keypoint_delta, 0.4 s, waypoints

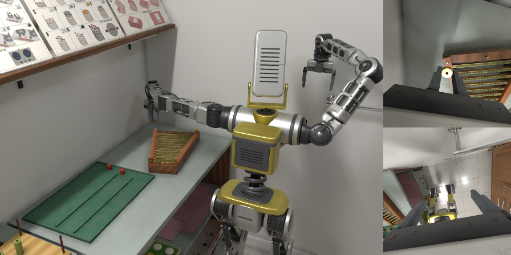R 578 526 1575, 0 100 0, 90 0 -44, 110. L -225 836 1909, 0 100 0, 89 0 -45, 24. Base. Camera 960, 0 42 91, 100 1 0

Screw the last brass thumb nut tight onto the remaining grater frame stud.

R500500500 L501503504477500511521500489 B500500500
